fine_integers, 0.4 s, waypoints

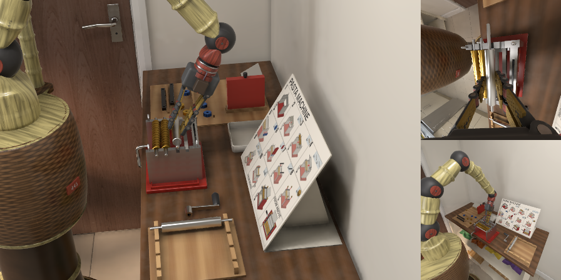R 443 207 146, -39 -26 -88, 78 41 -47, 24. Base. Camera 1177 -1131 1026, -37 77 -52, 91 40 -5
44304,20698,14556,-14628,-24558,6391,2403,0,0,0

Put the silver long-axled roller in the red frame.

44412,20661,13735,-14381,-24425,6038,1435,-2,-5,1
